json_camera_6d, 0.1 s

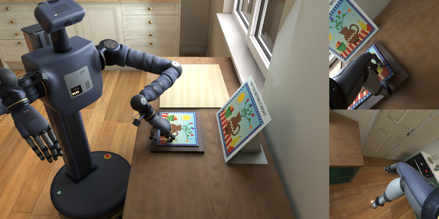R -358 108 814, 1 79 61, 77 39 -51, 96, tips 15 -12 123, 21 106 124, 4 106 125, -13 107 122, -28 104 102. L -12 149 1236, 0 80 60, -98 -13 17, 27, tips 16 -18 107, 16 -74 108, 7 -45 62, -10 -42 56, -22 -41 51. Base. Camera 891, -1 -79 -61
{"right": {"position": [-0.358, 0.108, 0.814], "rotation": [0.643, -0.470, 0.604, 0.766, 0.386, -0.514], "gripper": 0.096, "thumb": [0.015, -0.012, 0.123], "index": [0.021, 0.106, 0.124], "middle": [0.004, 0.106, 0.125], "ring": [-0.013, 0.107, 0.122], "little": [-0.028, 0.104, 0.102]}, "left": {"position": [-0.012, 0.149, 1.236], "rotation": [-0.213, 0.584, -0.783, -0.977, -0.128, 0.170], "gripper": 0.027, "thumb": [0.016, -0.018, 0.107], "index": [0.016, -0.074, 0.108], "middle": [0.007, -0.045, 0.062], "ring": [-0.010, -0.042, 0.056], "little": [-0.022, -0.041, 0.051]}, "base": [0.000, 0.000, 0.000]}

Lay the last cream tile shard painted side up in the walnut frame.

{"right": {"position": [-0.357, 0.108, 0.814], "rotation": [0.643, -0.470, 0.604, 0.765, 0.386, -0.515], "gripper": 0.096, "thumb": [0.015, -0.012, 0.123], "index": [0.021, 0.106, 0.124], "middle": [0.004, 0.106, 0.125], "ring": [-0.013, 0.107, 0.122], "little": [-0.028, 0.104, 0.102]}, "left": {"position": [-0.012, 0.150, 1.236], "rotation": [-0.213, 0.584, -0.783, -0.977, -0.129, 0.170], "gripper": 0.029, "thumb": [0.016, -0.017, 0.107], "index": [0.016, -0.075, 0.108], "middle": [0.007, -0.045, 0.062], "ring": [-0.010, -0.042, 0.057], "little": [-0.021, -0.041, 0.052]}, "base": [0.000, 0.000, 0.000]}
